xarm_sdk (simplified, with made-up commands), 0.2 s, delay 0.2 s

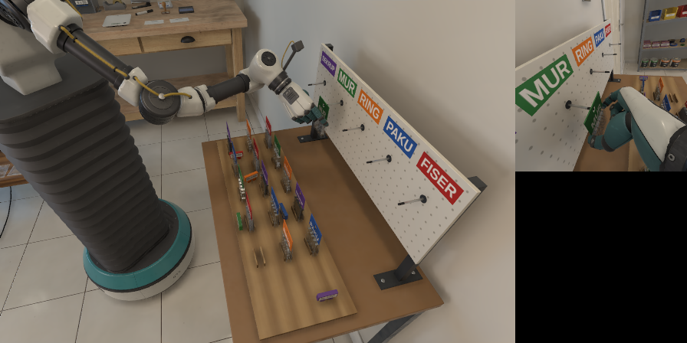R 425 -736 234, 55 -45 -70, -64 -77 -1, 39, tips 15 11 124, 15 84 125, 6 45 62, -10 43 56, -22 42 51. Base. Camera -253 -1008 716, 56 42 -71, 60 -80 -1
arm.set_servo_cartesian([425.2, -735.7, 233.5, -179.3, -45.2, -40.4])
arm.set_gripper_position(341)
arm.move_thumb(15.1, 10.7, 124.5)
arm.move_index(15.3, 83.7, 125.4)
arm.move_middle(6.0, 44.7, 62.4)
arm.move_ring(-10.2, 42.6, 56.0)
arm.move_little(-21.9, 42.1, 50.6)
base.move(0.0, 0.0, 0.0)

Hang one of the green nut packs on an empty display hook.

arm.set_servo_cartesian([452.0, -758.3, 233.8, -179.3, -45.4, -40.4])
arm.set_gripper_position(204)
arm.move_thumb(16.3, 32.6, 121.5)
arm.move_index(17.1, 60.9, 122.4)
arm.move_middle(6.0, 44.8, 62.3)
arm.move_ring(-10.6, 42.1, 55.9)
arm.move_little(-21.2, 41.3, 51.2)
base.move(0.0, -0.1, 0.0)
